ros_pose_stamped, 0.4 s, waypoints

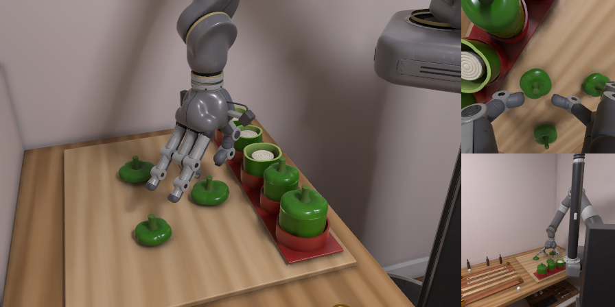R 430 325 80, 1 4 -100, 26 97 4, 46, tips 0 -36 157, 30 123 159, 0 34 160, -30 122 159. Base. Camera 62 1021 569, 36 -79 -50, -91 -41 -1
pose: {position: {x: 0.4305, y: 0.3255, z: 0.0798}, orientation: {x: 0.129, y: 0.991, z: 0.020, w: 0.002}}
gripper: {position: 0.0463}
thumb: {thumb_x: 0.0000, thumb_y: -0.0359, thumb_z: 0.1574}
index: {index_x: 0.0303, index_y: 0.1229, index_z: 0.1586}
middle: {middle_x: 0.0000, middle_y: 0.0336, middle_z: 0.1601}
ring: {ring_x: -0.0303, ring_y: 0.1222, ring_z: 0.1593}
base: {forward: 0.0000, left: 0.0000, turn_left: 0.000}

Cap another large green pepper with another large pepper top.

pose: {position: {x: 0.4304, y: 0.3257, z: 0.0717}, orientation: {x: 0.129, y: 0.991, z: 0.021, w: 0.003}}
gripper: {position: 0.0305}
thumb: {thumb_x: 0.0000, thumb_y: -0.0269, thumb_z: 0.1574}
index: {index_x: 0.0303, index_y: 0.1252, index_z: 0.1564}
middle: {middle_x: 0.0000, middle_y: 0.0236, middle_z: 0.1601}
ring: {ring_x: -0.0303, ring_y: 0.1252, ring_z: 0.1573}
base: {forward: 0.0003, left: 0.0000, turn_left: 0.000}
